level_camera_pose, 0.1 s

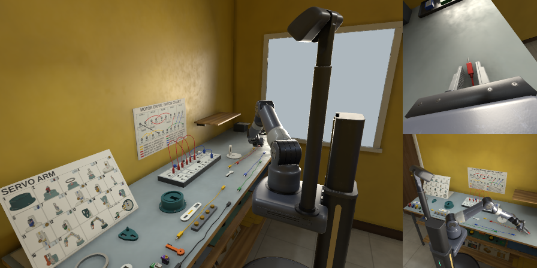R 442 591 1718, 42 61 67, 85 0 -53, 30. Base. Camera 606, -1 27 96, 100 3 0
R610648679542561567585500447030 B500500500

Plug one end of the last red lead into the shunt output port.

R610648679541561567585500447002
